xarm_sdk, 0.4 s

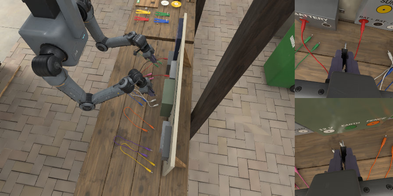R 540 -119 208, 50 0 -87, 0 -100 0, 12. L 516 171 204, 50 0 -87, 0 -100 0, 11. Base. Camera 596 -711 1242, -7 47 -88, 99 15 0
right.set_servo_cartesian([539.7, -119.2, 207.9, 179.9, -29.8, 0.0])
right.set_gripper_position(106)
left.set_servo_cartesian([515.8, 171.2, 203.9, 179.9, -29.8, -0.1])
left.set_gripper_position(102)
base.move(0.0, 0.0, 0.0)

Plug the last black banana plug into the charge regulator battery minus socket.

right.set_servo_cartesian([540.0, -41.8, 162.6, 179.9, -29.9, -0.1])
right.set_gripper_position(3)
left.set_servo_cartesian([517.2, 248.9, 151.6, 179.9, -29.8, -0.6])
left.set_gripper_position(0)
